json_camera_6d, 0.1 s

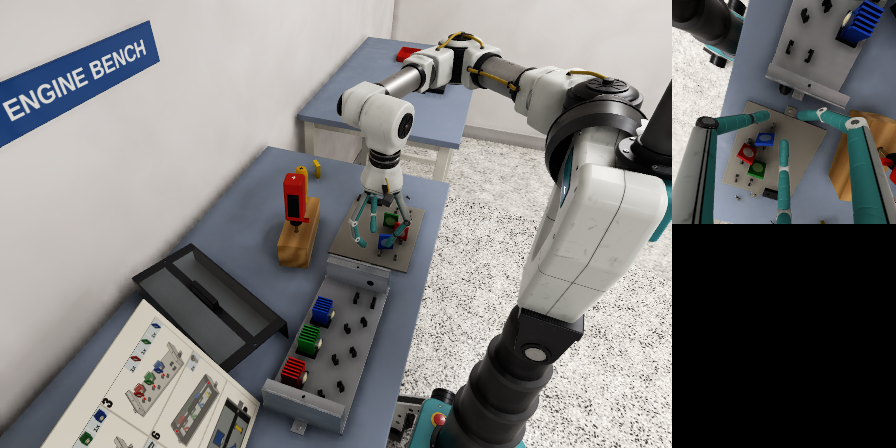R 88 31 946, -2 76 65, -89 -32 34, 48, tips 0 -31 200, 26 15 199, -26 15 199. Base. Camera 741, 2 -75 -66
{"arm": {"position": [0.088, 0.031, 0.946], "rotation": [-0.462, 0.572, -0.678, -0.887, -0.318, 0.336], "gripper": 0.048, "thumb": [0.000, -0.031, 0.200], "index": [0.026, 0.015, 0.199], "middle": [-0.026, 0.015, 0.199]}, "base": [0.000, 0.000, 0.000]}

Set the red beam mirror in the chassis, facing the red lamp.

{"arm": {"position": [0.120, 0.004, 0.975], "rotation": [-0.728, 0.440, -0.525, -0.685, -0.486, 0.543], "gripper": 0.048, "thumb": [0.000, -0.031, 0.200], "index": [0.026, 0.014, 0.199], "middle": [-0.026, 0.015, 0.199]}, "base": [0.000, 0.000, 0.000]}
